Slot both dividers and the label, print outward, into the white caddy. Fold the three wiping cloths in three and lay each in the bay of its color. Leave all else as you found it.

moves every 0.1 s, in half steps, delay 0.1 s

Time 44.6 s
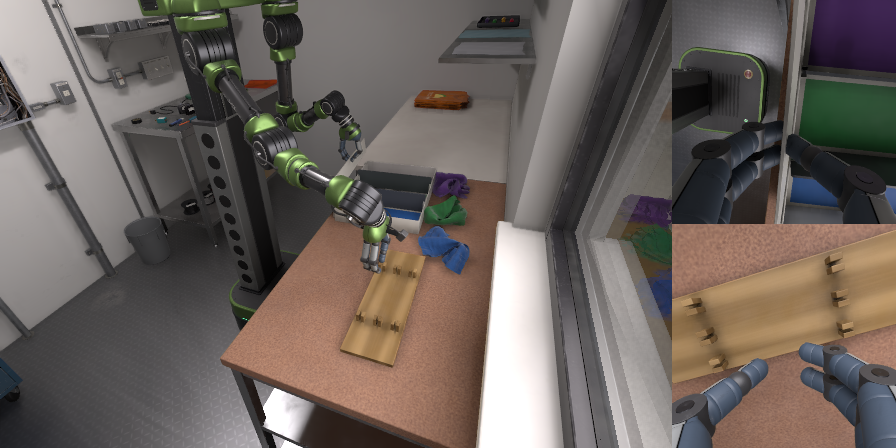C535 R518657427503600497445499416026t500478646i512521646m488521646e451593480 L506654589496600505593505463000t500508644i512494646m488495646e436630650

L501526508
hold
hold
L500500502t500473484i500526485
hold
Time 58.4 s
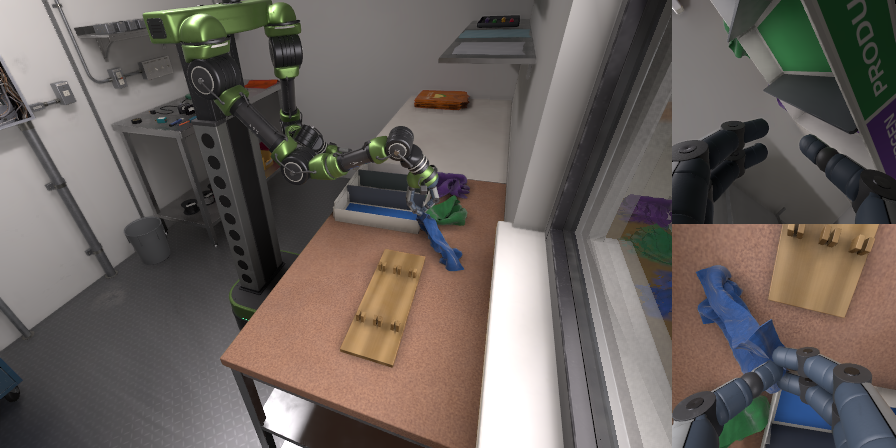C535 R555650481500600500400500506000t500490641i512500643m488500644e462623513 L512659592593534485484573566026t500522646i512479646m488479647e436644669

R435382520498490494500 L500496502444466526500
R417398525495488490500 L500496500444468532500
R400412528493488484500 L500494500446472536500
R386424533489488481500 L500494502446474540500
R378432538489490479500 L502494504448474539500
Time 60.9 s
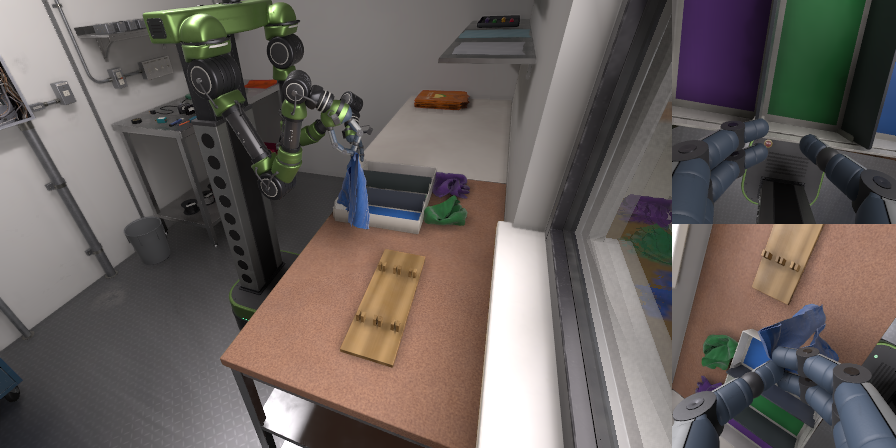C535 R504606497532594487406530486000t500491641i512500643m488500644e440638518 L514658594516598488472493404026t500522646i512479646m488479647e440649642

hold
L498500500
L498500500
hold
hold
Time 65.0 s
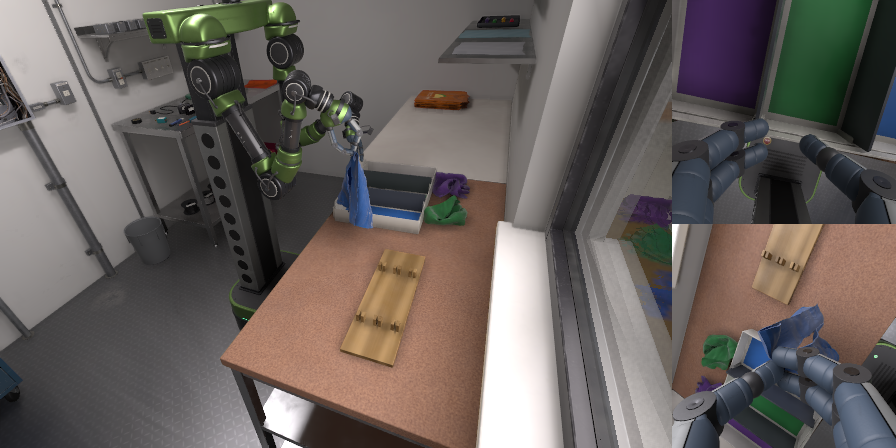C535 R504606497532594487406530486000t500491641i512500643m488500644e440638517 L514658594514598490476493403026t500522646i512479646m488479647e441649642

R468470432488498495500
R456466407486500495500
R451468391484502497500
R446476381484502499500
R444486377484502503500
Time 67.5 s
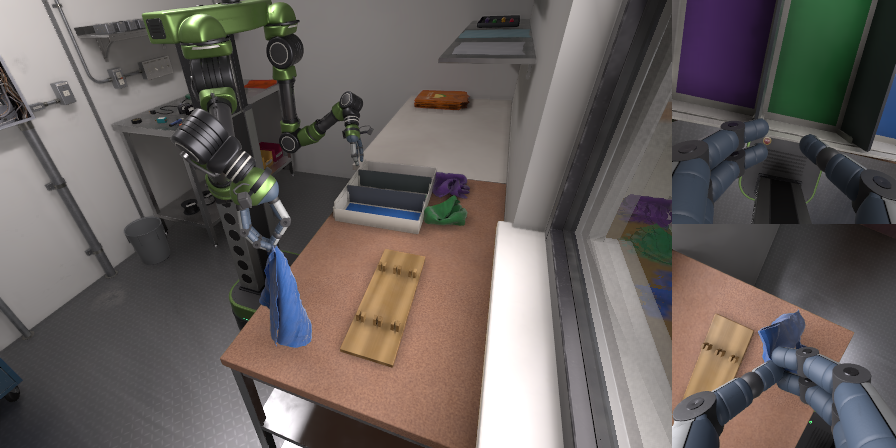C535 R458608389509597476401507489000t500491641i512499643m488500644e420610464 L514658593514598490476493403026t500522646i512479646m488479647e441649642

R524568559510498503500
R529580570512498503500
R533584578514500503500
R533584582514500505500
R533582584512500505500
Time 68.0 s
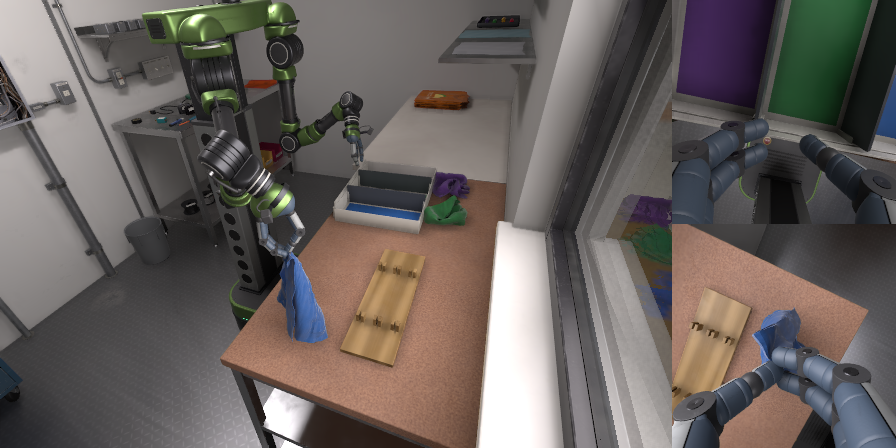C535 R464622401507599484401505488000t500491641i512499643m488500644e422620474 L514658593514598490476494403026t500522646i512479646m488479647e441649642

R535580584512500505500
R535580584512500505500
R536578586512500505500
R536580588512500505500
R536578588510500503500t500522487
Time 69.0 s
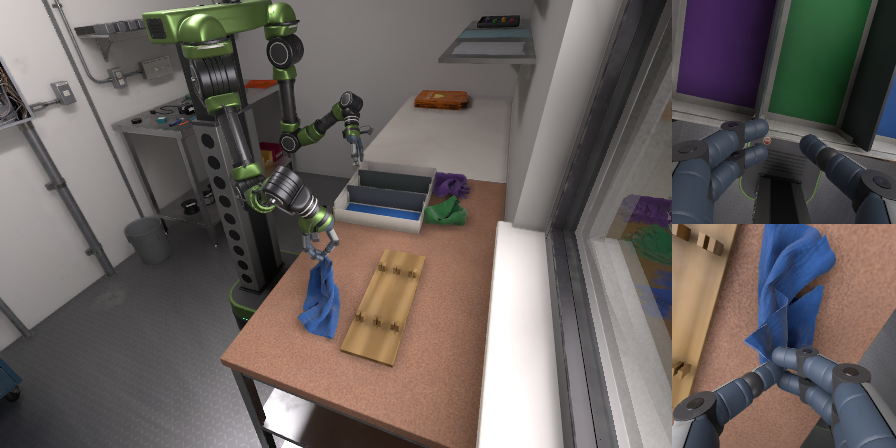C535 R480657438500600500401500489000t500491641i512499643m488500644e423640503 L514658593514598490476494403026t500522646i512479646m488479647e441649642

R540558600
R538560600
R540560600
R540560600
R540558598
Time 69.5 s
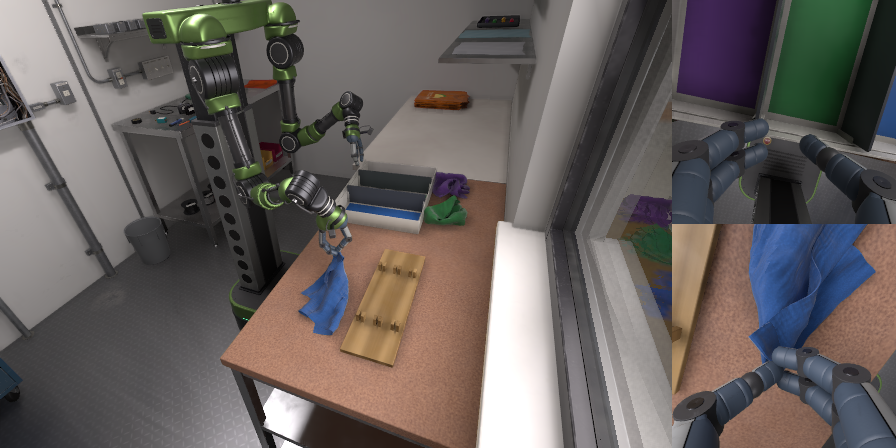C535 R488669458500600500401500489000t500491641i512499643m488500644e419645519 L514658594514598490476493403026t500522646i512479646m488479647e441649642

R536554590
R531546578
R522534559
R515524541t500522488
Rt500515493i500491495m500490494
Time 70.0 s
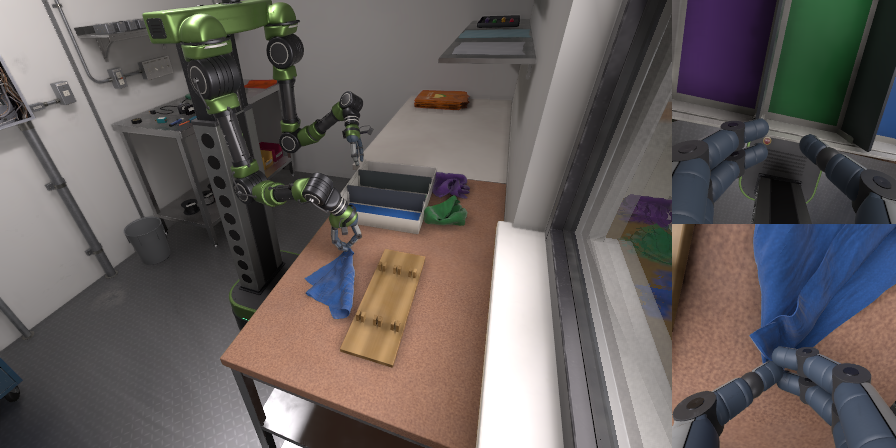C535 R497681478500600500401500489000t500491641i512499643m488500644e414648529 L514658594514598490476493403026t500522646i512479646m488479647e441649642

Rt500501500i500507501m500505500
Rt500491503i500517503m500516502
Rt500489504i500519503m500518502
Rt500490504m500515503
Rt500496502i500506501m500506501
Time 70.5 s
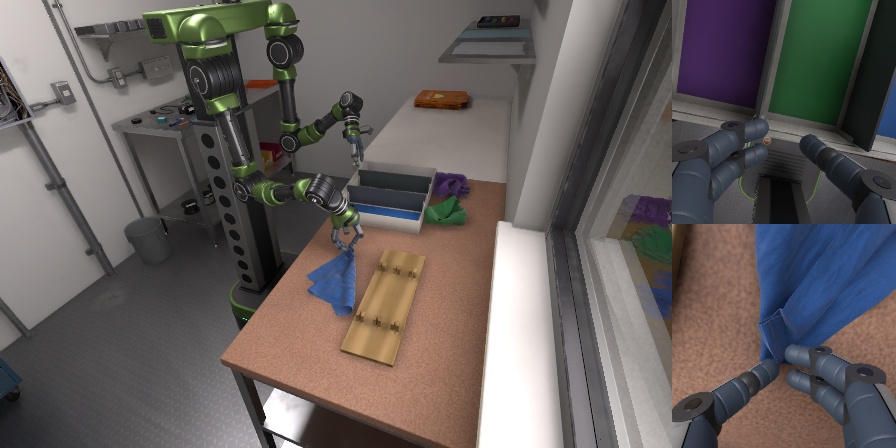C535 R498683480500600500401500489011t500485644i512513646m488512645e413648530 L514658594514598490476493403026t500522646i512479646m488479647e441649642

R500498502
Ri500499500
Ri500499500
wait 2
R498486500 L495500490500502500500
R498470500t500497500i500503500m500503500 L492500476500504500500
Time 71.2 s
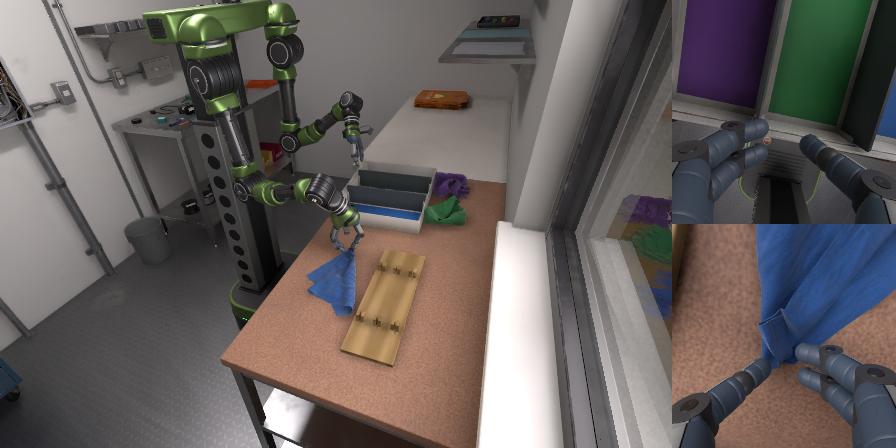C535 R498683481500600500401500489020t500481646i512518646m488518646e414648530 L514658594514598490476493403026t500522646i512479646m488479647e441649642

R498444498 L487502453502510500500
R497424492500498500500m500502500 L483504429502514500500
R496416472500494500500 L478504405504520500500
R497422448500490502500 L473504388504524500500
R495444414500486502500 L470506378504526500500
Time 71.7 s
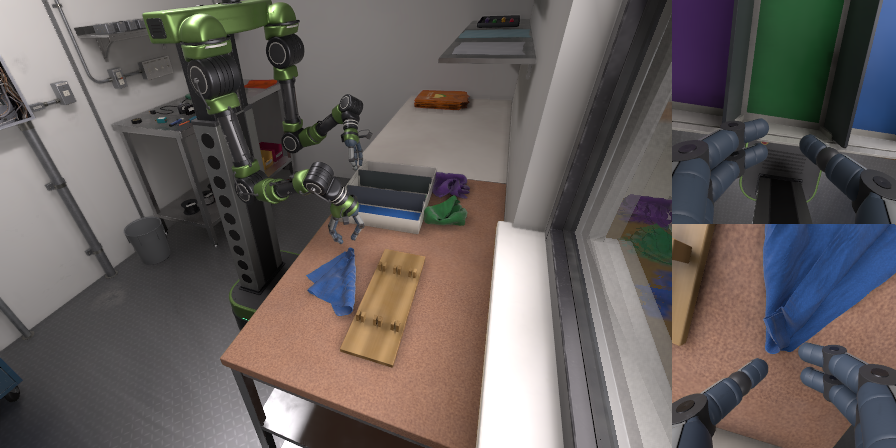C535 R498674480501600500401500488026t500478646i512521646m488521646e417647527 L512659585514599490470495405026t500522646i512479646m488479647e445649640

R493468388500480504500 L470506374504526500500
R490486370500478502500 L470506372502526500500
R489494366500476502500 L470504372502526500500
R490496372498478502500 L468504374502526500500
R491496388498480502500 L468504376502526500500
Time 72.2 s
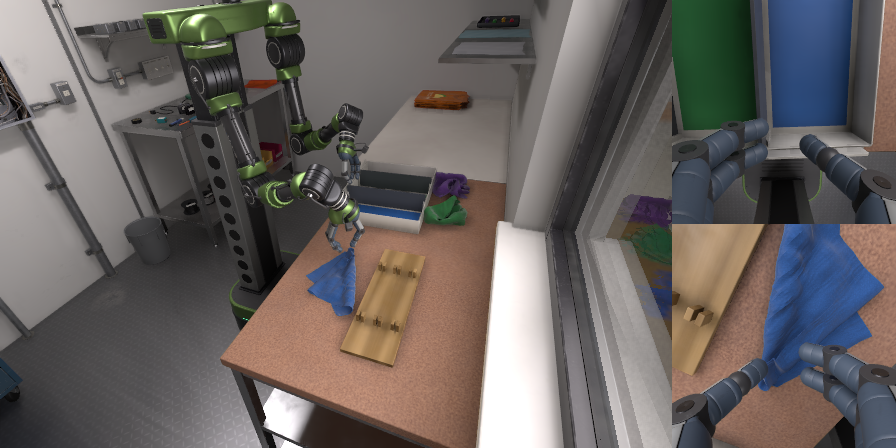C535 R496664456499600500404499474026t500478646i512521646m488521646e427641511 L505660555512599492451499413026t500522646i512479646m488479647e455648630

R493496416498484502500 L468506376502526498500
R494498444498490500500 L470506376502526498500
R498498472 L470506376502526498500
L470504378502526498500
R500496500 L470504378502526498500
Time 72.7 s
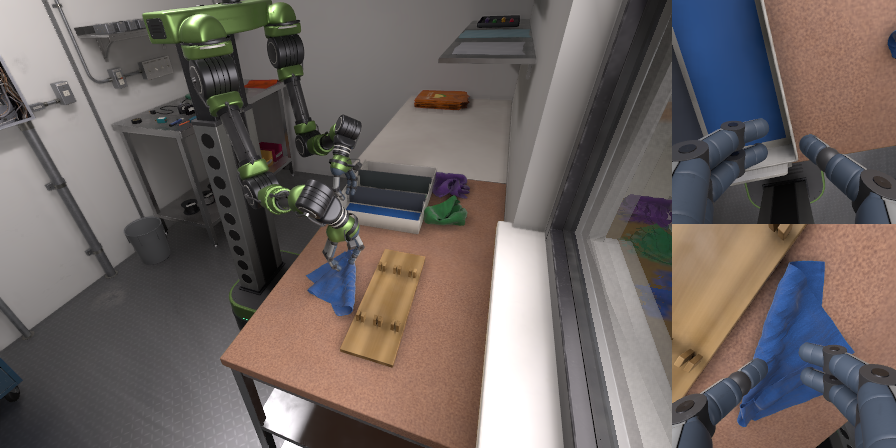C535 R495665438498600499407498463026t500478646i512521646m488521646e431635498 L499662527512599493435502424026t500522646i512479646m488479647e463643612

L470504378502526498500
L470504376502526498500
L470504378502526498500
L473504390502524498500
L478502405502520498500
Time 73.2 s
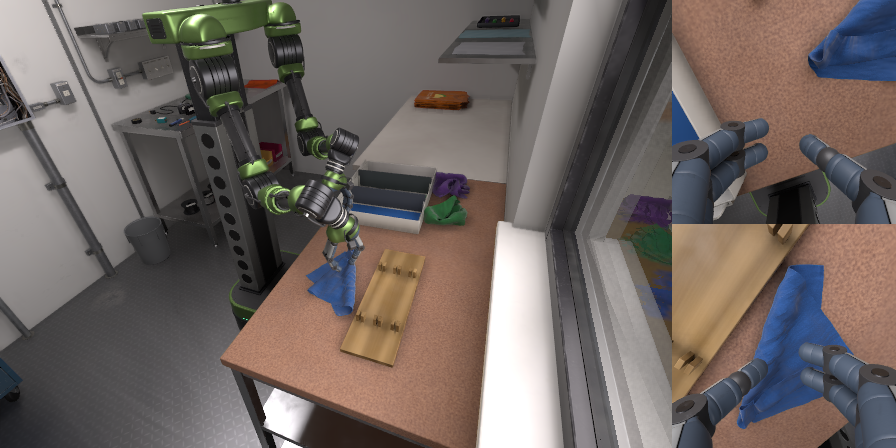C535 R495664437498600499407498463026t500478646i512521646m488521646e431635498 L492663500512599493422505438026t500522646i512479646m488479647e467632591

L484502431500516498500
L489500455
L493500478498506500500
hold
L498498500
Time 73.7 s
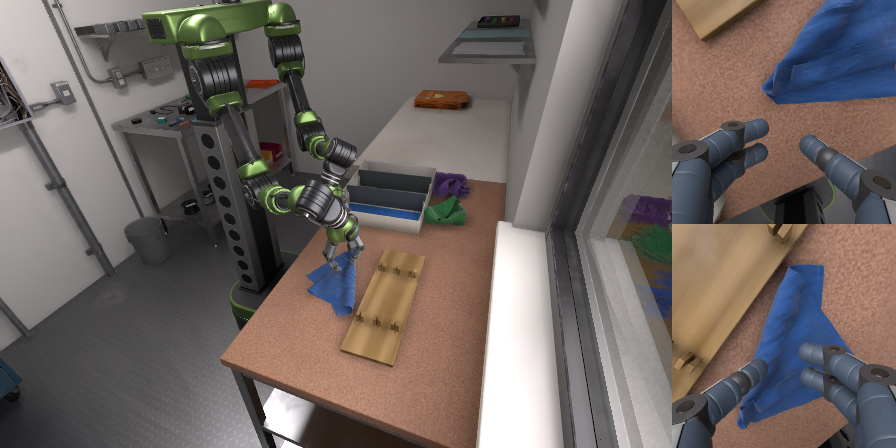C535 R495664437498600499407498463026t500478646i512521646m488521646e431635498 L489664485512599493415507447026t500522646i512479646m488479647e468623578

hold
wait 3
L500498504
R500498504 L500496506
hold
hold
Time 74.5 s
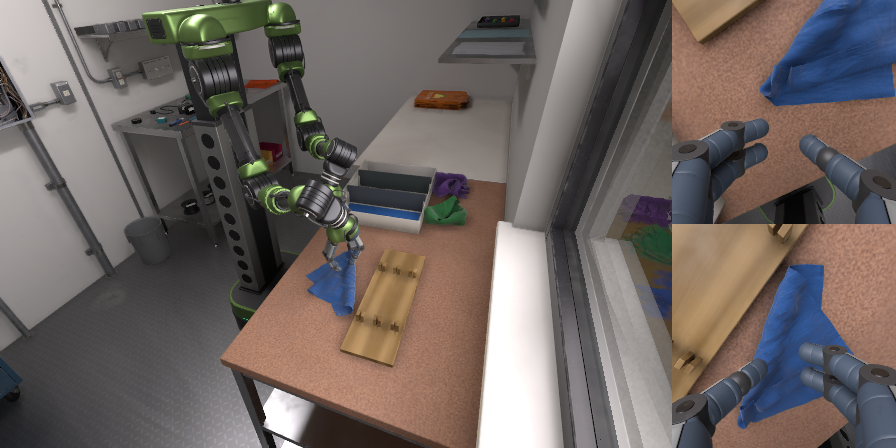C535 R495664437498600499407498463026t500478646i512521646m488521646e431635498 L489664484512599493415506448026t500522646i512479646m488479647e468623578

hold
B500499500
B498493503
B493482509
R496498500 B488469516
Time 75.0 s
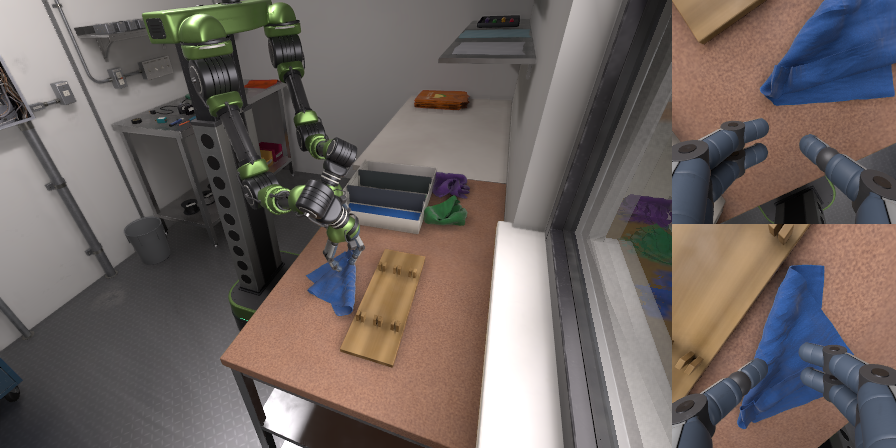C535 R496664437498600499407497463026t500478646i512521646m488521646e431635498 L489664484511599493415506447026t500522646i512479646m488479647e468623578

B484458522
B481450526
B480446528
B479444529
B480446528
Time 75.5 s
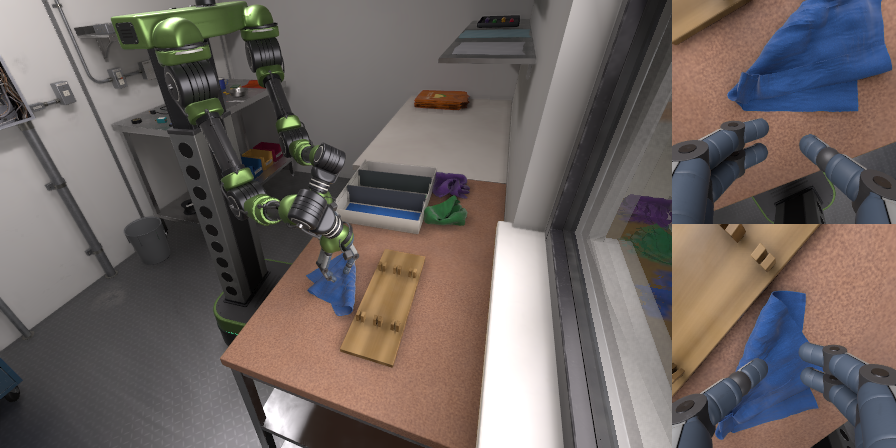C535 R491664426498600499411498455026t500478646i512521646m488521646e423635483 L480664473512599494420506440026t500522646i512479646m488479647e453623566

B482451526
B485460521
B489471515
B494484509
hold
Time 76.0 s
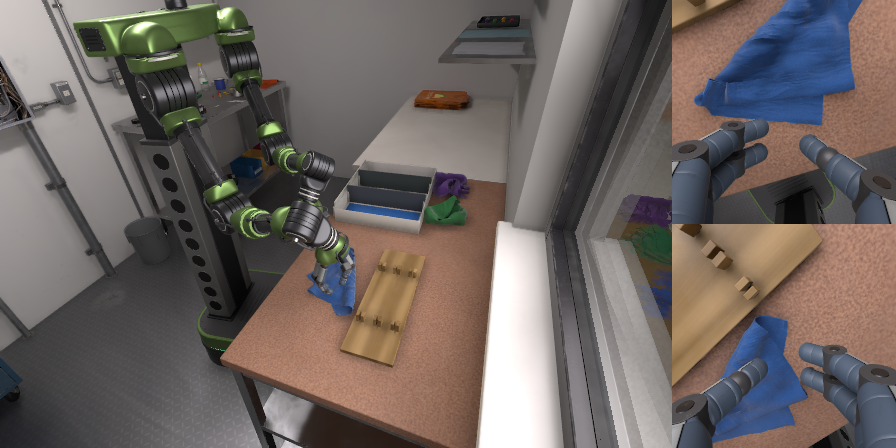C535 R488664416498600499414498448026t500478646i512521646m488521646e416635467 L474664462513599495425506434026t500522646i512479646m488479647e439623552

hold
hold
hold
hold
hold
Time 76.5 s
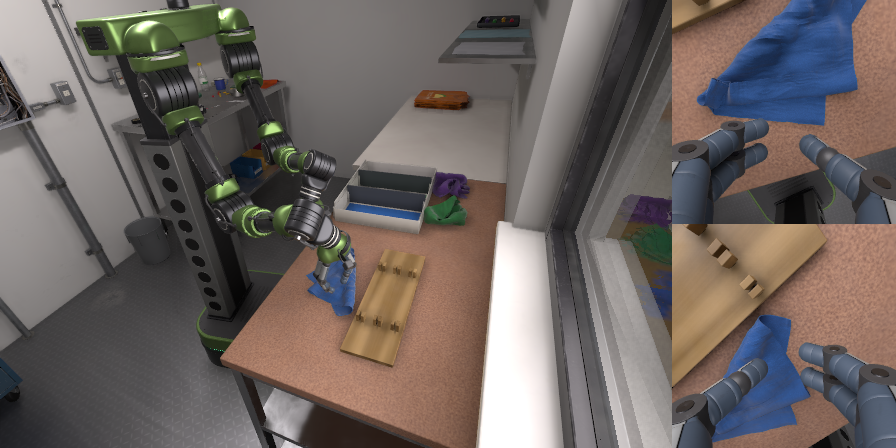C535 R489664418498600498415497448026t500478646i512521646m488521646e416635466 L475664463513599495425506434026t500522646i512479646m488479647e438623551

hold
hold
hold
R494512502500502500500
R490532499500504500500
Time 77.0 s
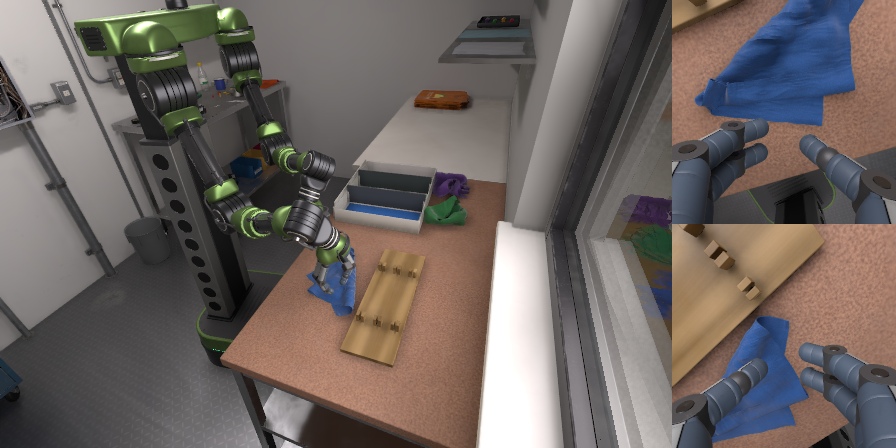C535 R489664417498600499415498448026t500478646i512521646m488521646e416635466 L475664462513599495425506434026t500522646i512479646m488479647e438623551

R484562497500508500500 L496498500
R482580497500510500500
R480590497500510500500
R484584499498510500500
R494568500
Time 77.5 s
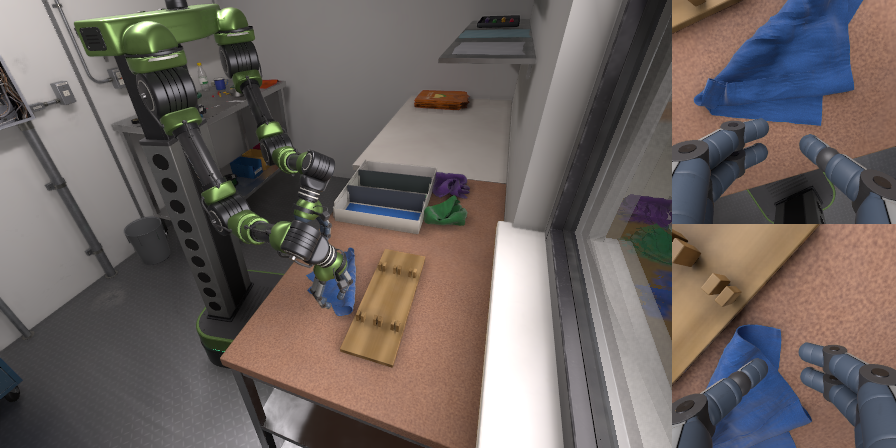C535 R486679416498600499412498453026t500478646i512521646m488521646e412637469 L475664462513599495425506434026t500522646i512479646m488479647e438623551

R504550504
R517528509
R525514512
R527504512
R525504512
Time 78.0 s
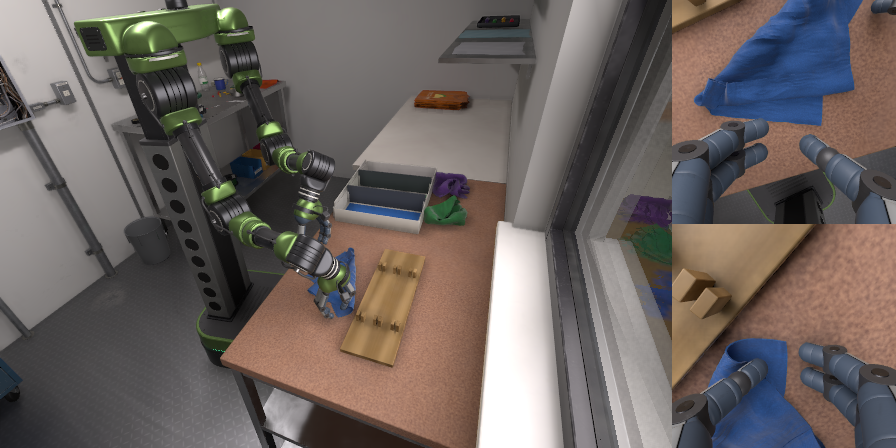C535 R488688417497600499411497455026t500478646i512521646m488521646e411638470 L475664462513599495425506434026t500522646i512479646m488479647e438623551

R515506509
R508506505
R502506504
hold
Rt500495501
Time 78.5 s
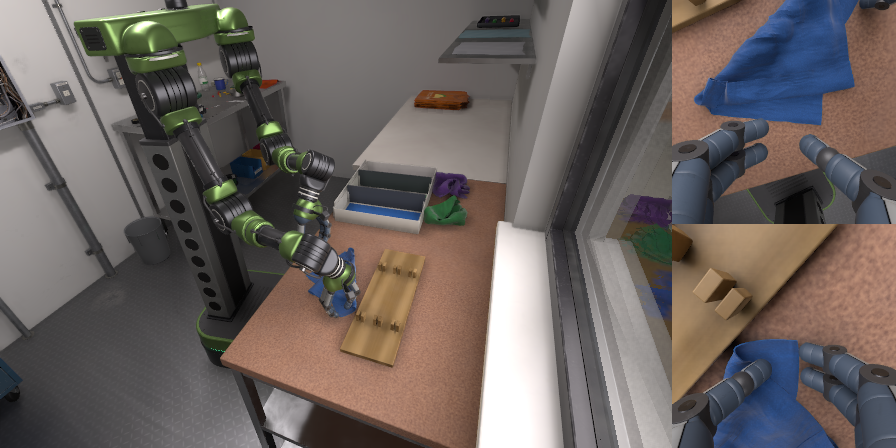C535 R491689418498600498411497455023t500481645i512521646m488521646e413637470 L474664462513599495425506434026t500522646i512479646m488479647e438623551

hold
Rt500494502
Rt500493502
Rt500492502
Rt500499502i500496500m500496500
Rt500501501i500495500m500495500
Rt500502501
Rt500503501i500495500m500495500
Rt500503501i500495500m500495500
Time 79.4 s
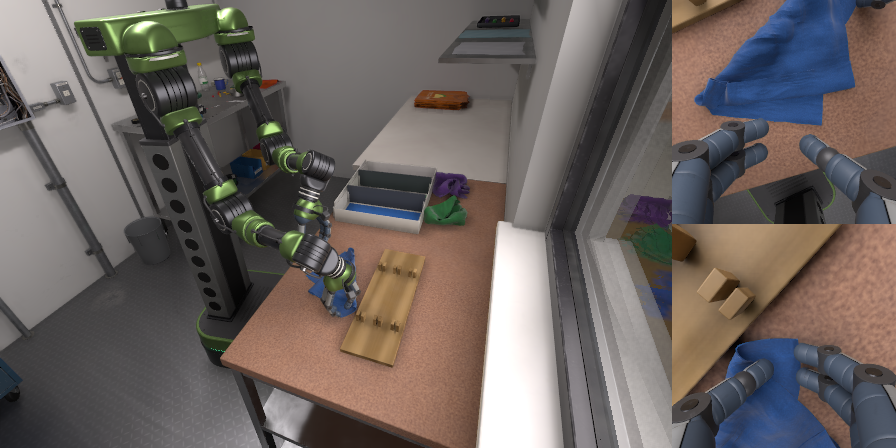C535 R492689418498600499411498455016t500483645i512516646m488516646e413637470 L475664462513599495425506434026t500522646i512479646m488479647e438623551

Rt500503501i500495500m500495500
Rt500499500i500495500m500495500
Ri500495500m500495500
Ri500495500m500495500
Ri500495500m500495500
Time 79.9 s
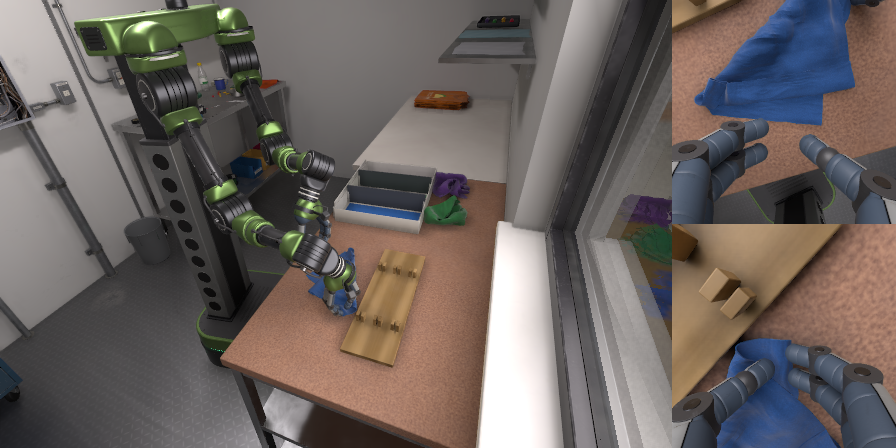C535 R492689418498600499411498455009t500483645i512509647m488509647e413637470 L475664462513599495425506434026t500522646i512479646m488479647e438623551

Rt500499501i500495500m500495500
Ri500495500m500495500
Ri500495500m500494500
R496506500t500505498i500495498m500495498
Rt500519492i500487493m500486493
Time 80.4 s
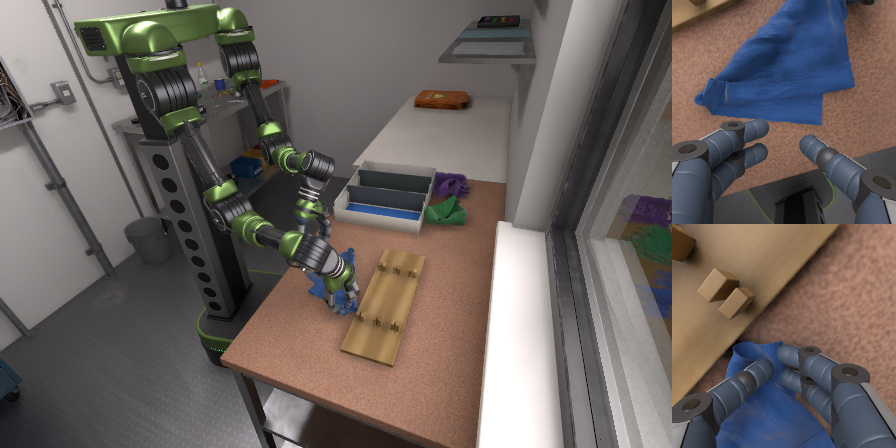C535 R491689418498600499411498455003t500483645i512502647m488503647e413637470 L475664462513599495425506434026t500522646i512479646m488479647e438622551

Rt500529484i500479487m500479487
Rt500530483i500478486m500478486 L498500502
R496498502 L496508496
R496492502 L493522490
R500482500500496500500 L491538483
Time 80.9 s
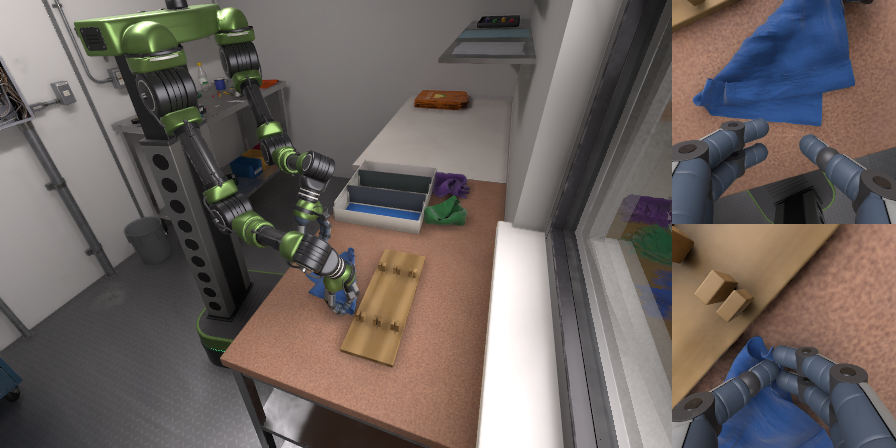C535 R491689418498600498411498455000t500487643i512500645m488500645e413637470 L474664462513599495425506434026t500522646i512479646m488479647e438623551

R504470498500492500500 L489548479
R513456491502486498500t500525485 L487546479
R519448487502478498500 L489536483
R525446480502474498500 L491520491
R525452480502472498500
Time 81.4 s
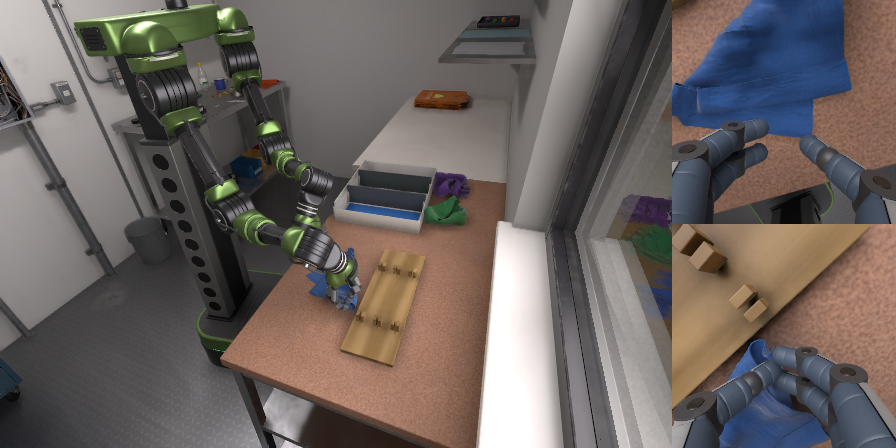C535 R494682416499600499415499447000t500489642i512500645m488498644e416635467 L472674457513599495425506434026t500522646i512479646m488479647e438621548

R521462485502478498500
R515474491500484498500
R508484495500490498500
hold
hold
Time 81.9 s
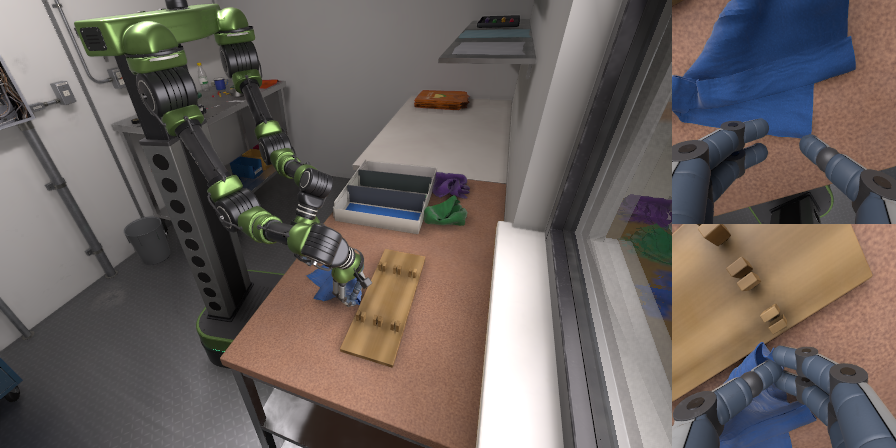C535 R498676413500600500423500436000t500490642i512500645m488498644e421630461 L472674457513599495425506434026t500522646i512479646m488479647e437621548

L498500502
hold
hold
L500512500
L502528500
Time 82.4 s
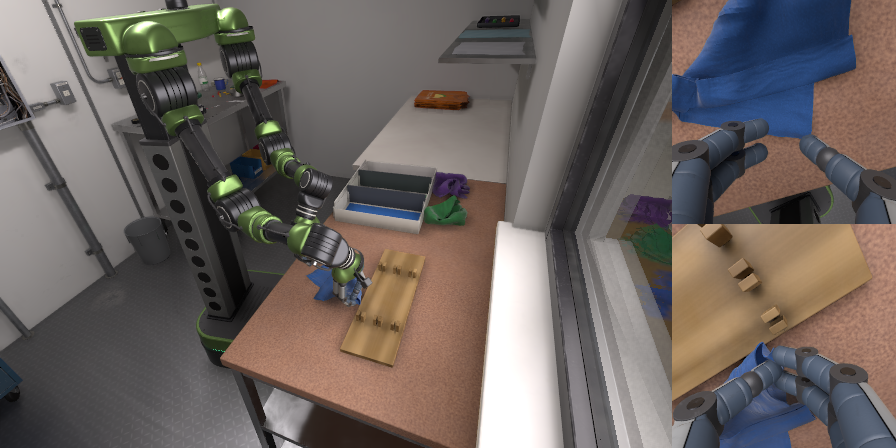C535 R498675413500600500424500435000t500490642i512500645m488498644e422629461 L472675457513599495425506434026t500522646i512479646m488479647e437620548

L504550498500502500500
L504560498
L502560498
L500550500
L498534502
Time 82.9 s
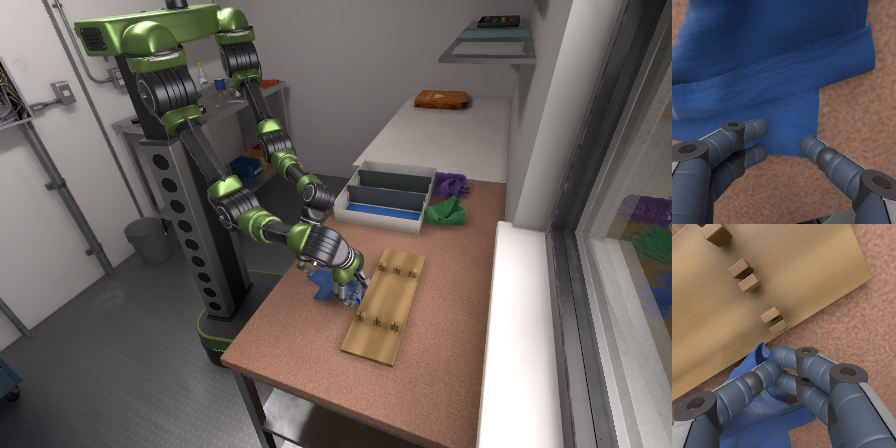C535 R498675413500600500424500435000t500490642i512500645m488498644e422629461 L473685456512599495425506435026t500522646i512479646m488479647e439618546

L498518504
hold
hold
Lt500497500i500504500m500504500
Lt500496500i500505500m500505500
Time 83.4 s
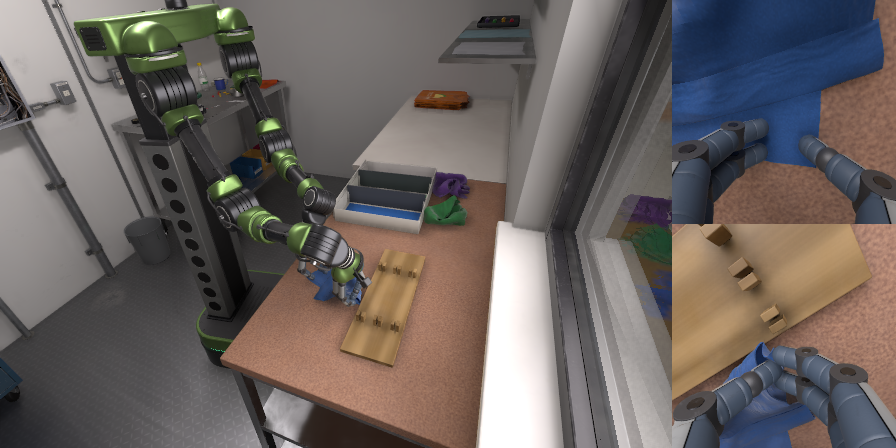C535 R498675413501600500424500435000t500490642i512500645m488498644e422629461 L473688455512599494425506435025t500521645i512479646m488479647e439617546

Lm500505500
Lt500498500i500505500m500505500
Lt500501500i500505500m500505500
Li500505500m500505500
Li500505500m500506500
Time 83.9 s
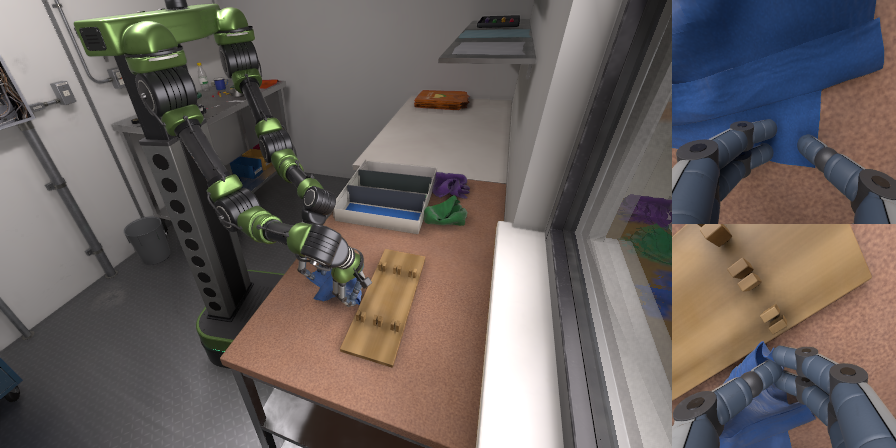C535 R498675413501600500424500435000t500490642i512500645m488498644e422629461 L473688455512599494425506435018t500521645i512486647m488484647e439617546

L498508504i500505500m500506500
Li500505500m500501499
Li500505500
Li500505500
Lt500501501i500505500
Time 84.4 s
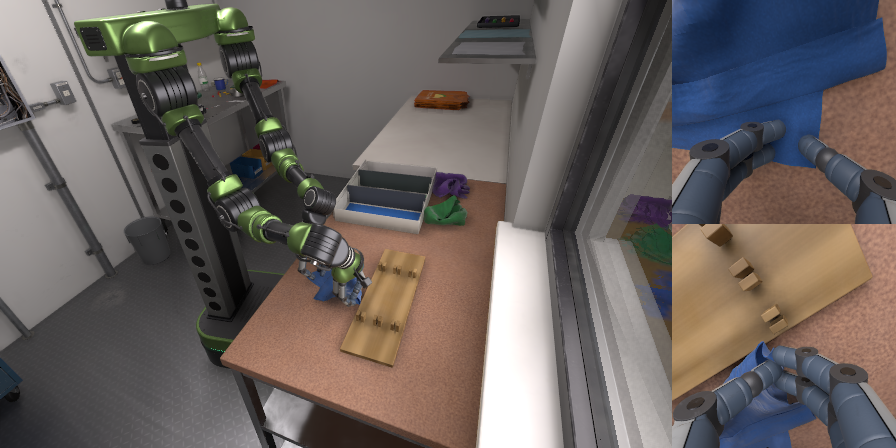C535 R498675413501600500424500435000t500490642i512500645m488498644e422629461 L473689456512599495425506435014t500520645i512493647m488486646e439617545

Li500505500m500500501
Lt500496499i500504498m500504499
Lt500483493i500513493m500514495
Lt500471485i500520487m500523489
L496504504t500473485i500520487m500524488
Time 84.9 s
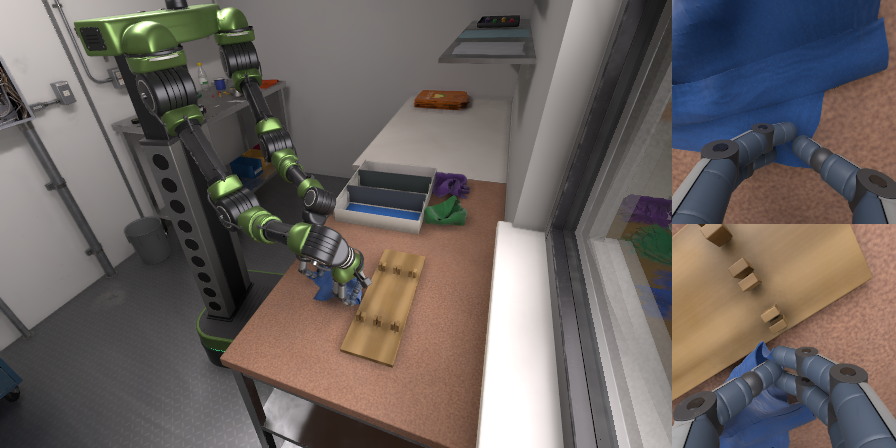C535 R498675413501600500424500435000t500490642i512500645m488498644e422629461 L473689456513599495425506435004t500515643i512501644m488487646e439617545

R500492504 L496492506t500483491i500516491m500514494
R501484508 L497480508498500498500t500491497i500511495m500506499
R505472512500496500500 L501464512496498496500t500497500i500507497m500502500
R507460516500494500500 L501452518494498496500t500498500i500506498m500501500
R511446521500492500500 L504434524492496497500t500495499i500508497m500503499
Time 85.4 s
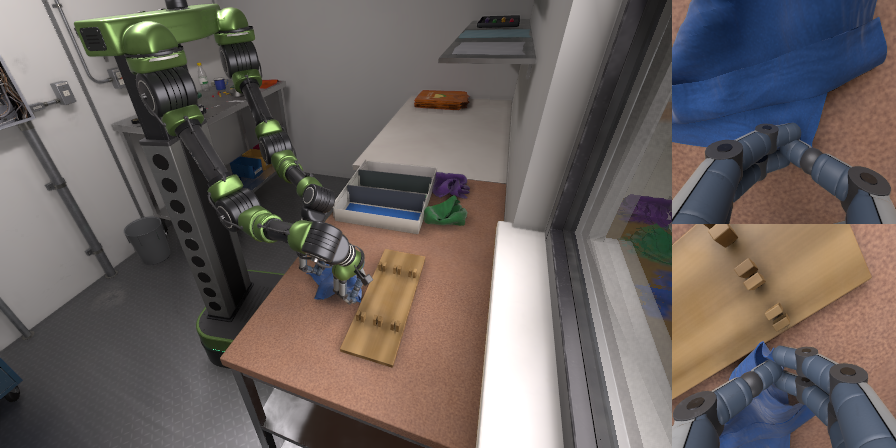C535 R498673414500600500424500435000t500490642i512500645m488498644e422629461 L473686457514599494425506434000t500506640i512505643m488499642e438620547

R516436529500492500500 L504420530492494497500t500491497i500511495m500506498
R520428537500490500500 L506412536490492495500t500505505i500495503m500497504
R514446529 L506434530t500504504i500493502
R507470518 Lt500502504i500492502
Lt500499502i500494501
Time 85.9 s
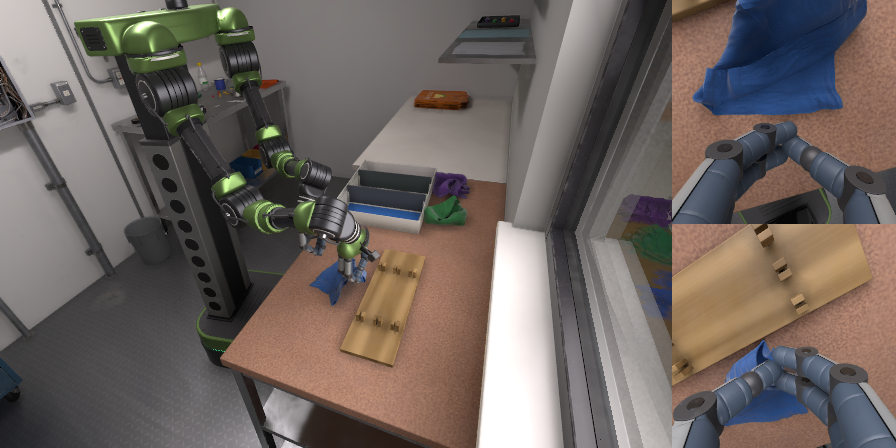C535 R502660419500600500428500430000t500490642i512499645m488498644e425628461 L475671462517598488428504431000t500507644i512501646m488496646e435628556

Lt500498501
Lt500494497i500504497m500506498
Lt500487492i500512494m500512494
R498496504 L498498504t500489494i500510495m500511495
Lt500494497i500506497m500506497
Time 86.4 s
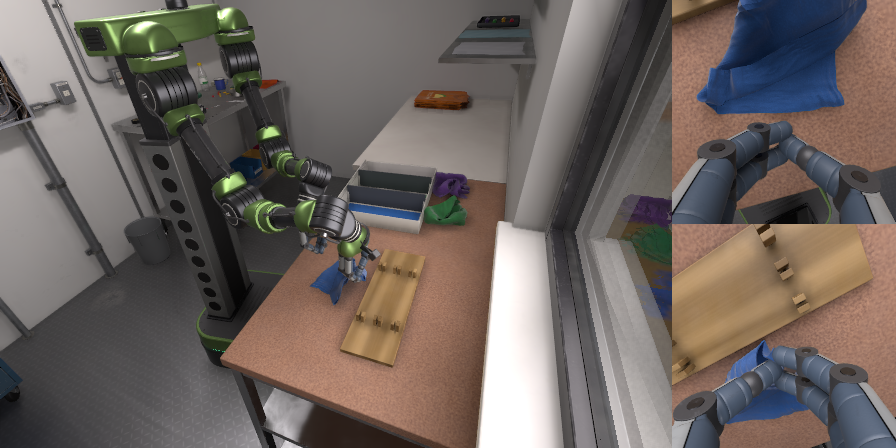C535 R502660419500600500428500430000t500490642i512499645m488498644e426627461 L475670462517598488428504431000t500504643i512498646m488498646e435628556

Lt500501501i500501500m500501500
Lt500501501i500499500m500501500
Lt500501500m500500499
R496498504 Lm500500499 B501499500
R495498510 Li500501500 B502497500
R491498519 Lt500499500m500501500 B504494500
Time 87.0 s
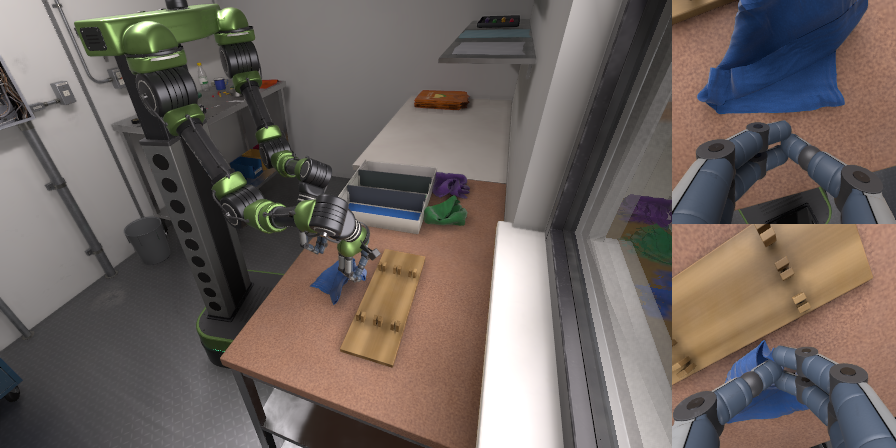C535 R502660419500600500428500430000t500490642i512499645m488498644e426627461 L475670462517598488428504431000t500506644i512497646m488497646e435628556

R491498523 B506492500
R488498527 B508490500
R488500531 B508488500
R486498537 Li500501499 B509487500
R484496537 B509488500
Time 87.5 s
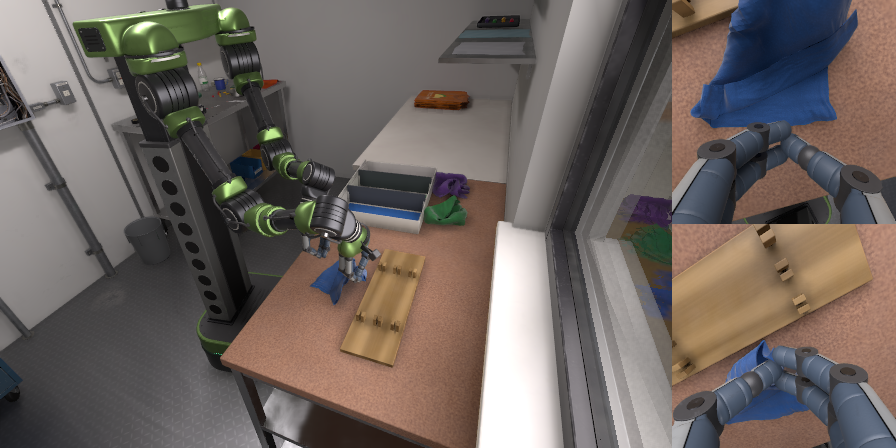C535 R502660419500600500428500430000t500490642i512499645m488498644e426630460 L477671457517598488428504431000t500506645i512497646m488497646e437628551

R484498537 B509489500
R488498533 B507490500
R488498529 B506491500
R489496521 B505493500
R491498515
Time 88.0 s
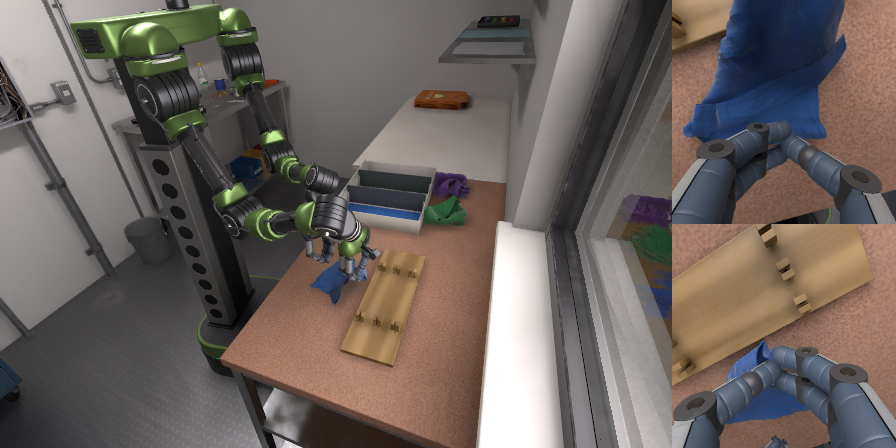C535 R502660419501600500428500430000t500490642i512499645m488498644e425634457 L480671451517598488428504431000t500506645i512497646m488497646e440628545

R497498510
hold
hold
hold
hold
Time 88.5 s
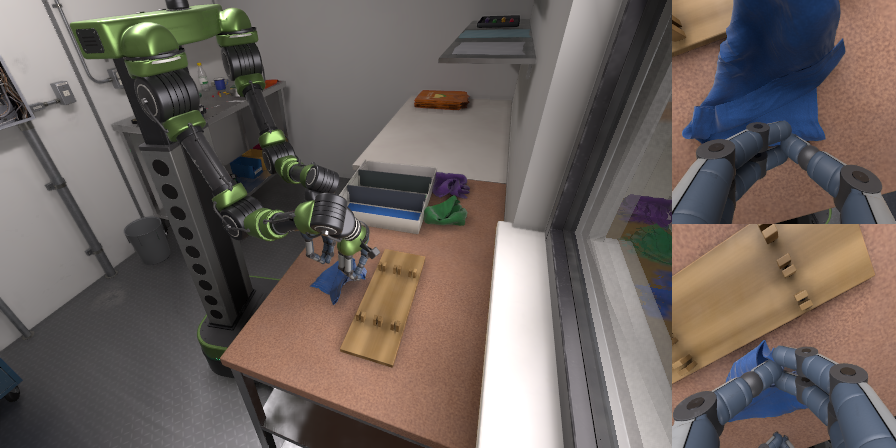C535 R502660421500600500428500430000t500490642i512499645m488498644e425635458 L480670450517598488428504431000t500506645i512497646m488497646e440628544

hold
hold
hold
L496502502502498502500t500501500i500499500m500499500
L494510500504494506500t500508501i500492501m500492501
L492518495509492509500t500514501i500484501m500484501
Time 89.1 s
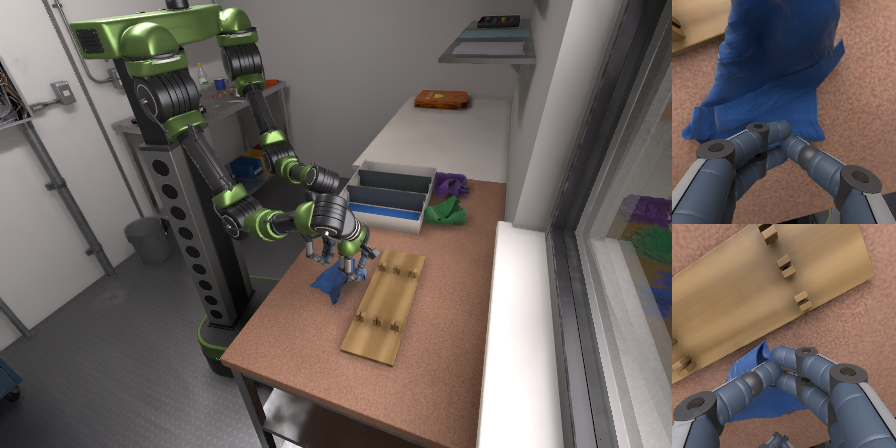C535 R502660420500600500428500430000t500490642i512499645m488498644e425635457 L480671450517598488428504431000t500506645i512497646m488497646e441628543

L490524493511488513500t500514501i500484501m500484501
L490528493511486515500m500489500
L488530493511486515500i500494500
L490532493511486515500
L490534493509488513500
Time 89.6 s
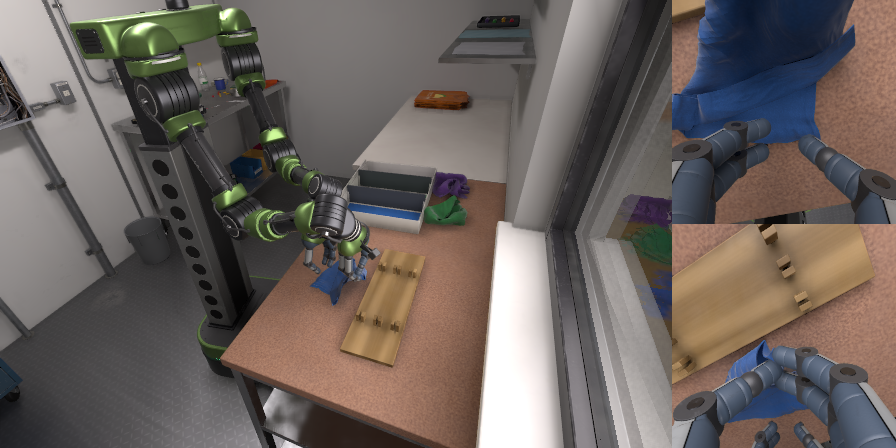C535 R502660420500600500428500430000t500490642i512499645m488498644e425635457 L478676448508600497434503425024t500521646i512480647m488480647e442624539

L494540496507492510500
L494544500
L496546502
L498540502
L498530502
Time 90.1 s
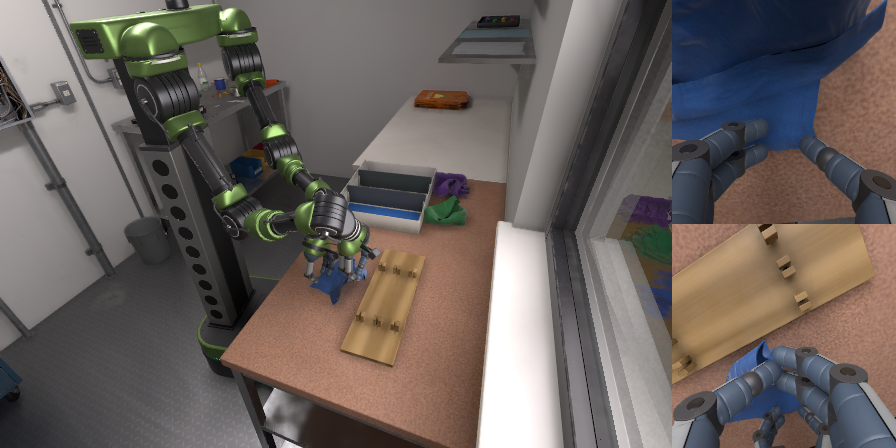C535 R502660420500600500428500430000t500490642i512499645m488498644e425635457 L476685447501600502438503422025t500522646i512479647m488479647e444619535

L498518502
L498510504
L500508504
Lt500502501
hold
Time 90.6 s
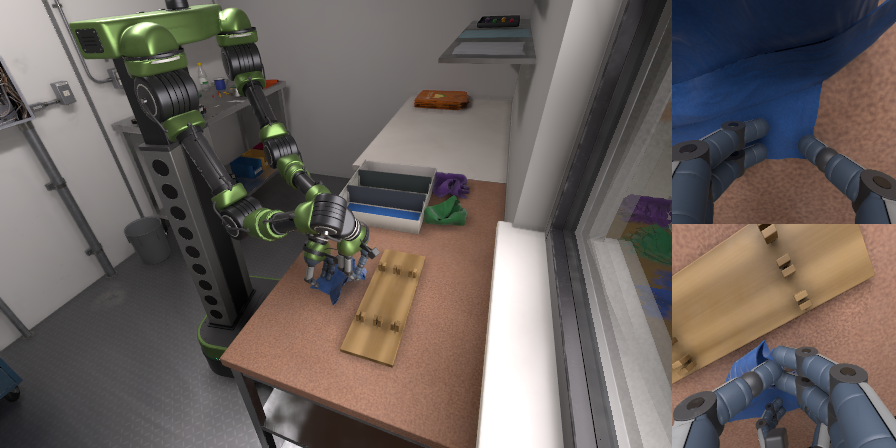C535 R502660420500600500428500430000t500490642i512499645m488498644e425634457 L476689447501600501438502422025t500521645i512479647m488479647e445618535

Lt500503501
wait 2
L500504504t500498501i500505500m500504500
Lt500496501i500506500m500505500
Lm500505500
Li500506500m500505500
Lt500500499i500506500m500505500
